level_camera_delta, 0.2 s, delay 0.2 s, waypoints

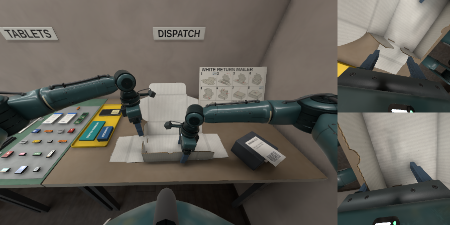R 58 452 298, -16 99 -2, -4 1 100, 87. L -128 354 354, 9 100 -4, 30 -6 -95, 77. Base. Head -1 38. Camera 1289, 0 61 79, 100 0 0

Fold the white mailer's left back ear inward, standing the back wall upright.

R500509502497500500501 L513506508506532509500 B500500500
